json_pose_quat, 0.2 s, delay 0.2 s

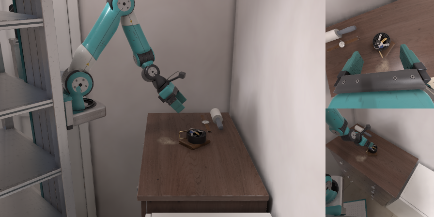R 582 -340 185, 42 -55 -72, -79 -61 0, 94. Camera -469 -1294 683, 66 67 -34, 71 -70 -1
{"arm": {"position": [0.582, -0.340, 0.185], "rotation": [0.167, 0.832, -0.409, 0.336], "gripper": 0.094}}

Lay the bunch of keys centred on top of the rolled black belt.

{"arm": {"position": [0.578, -0.336, 0.191], "rotation": [0.167, 0.832, -0.410, 0.335]}}
